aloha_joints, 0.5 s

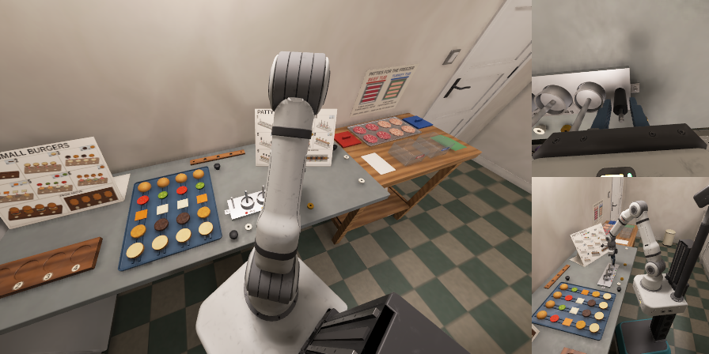R joints 54 27 119 -8 43 -25, 287 -352 64, -17 7 -98, -40 -92 0, 32. Torso joints 540. Base. Head -43 47. Camera -18 96 690, 50 -47 -73, -68 -73 0
[0.948, 0.469, 2.080, -0.139, 0.751, -0.432, 0.29, 0.540, 0.000, 0.000, 0.000, -0.754, 0.823]

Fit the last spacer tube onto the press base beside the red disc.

[0.933, 0.366, 2.050, -0.122, 0.873, -0.458, 0.29, 0.539, 0.000, 0.000, -0.001, -0.754, 0.823]
